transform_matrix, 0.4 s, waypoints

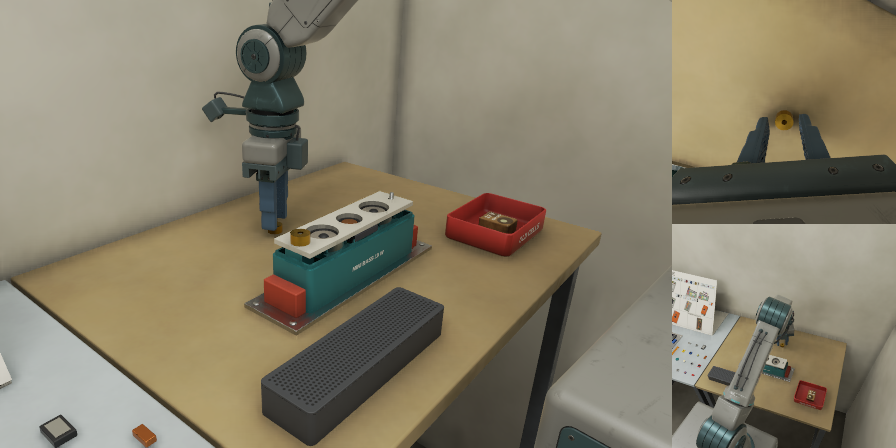R 641 60 825, 1 0 -100, 52 -85 0, 33. Camera 70 514 1138, 64 -65 -41, -70 -71 2
matrix: 0.851 0.525 0.006 0.641 0.525 -0.851 0.001 0.060 0.005 0.002 -1.000 0.825; gripper: 0.033

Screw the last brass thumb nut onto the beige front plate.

matrix: 0.852 0.524 0.007 0.642 0.524 -0.852 0.001 0.061 0.007 0.003 -1.000 0.814
